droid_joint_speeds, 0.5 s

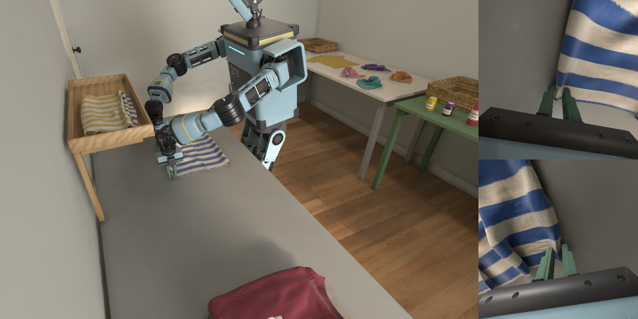R joints 83 15 -109 64 86 -64 -24, 512 -116 813, -1 0 -100, 97 -24 -1, 16. L joints 81 24 -104 63 85 -65 -47, 530 196 814, 0 0 -100, -100 0 0, 16. Torso joints 514. Base. Camera 715 1285 1611, -36 -75 -56, -90 44 0

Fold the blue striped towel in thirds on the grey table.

[0.00, 0.01, 0.00, 0.04, -0.01, 0.00, 0.02, 0.93, 0.00, 0.01, 0.00, 0.02, 0.01, -0.01, 0.00, 0.93, 0.000, 0.000, 0.000, 0.000]
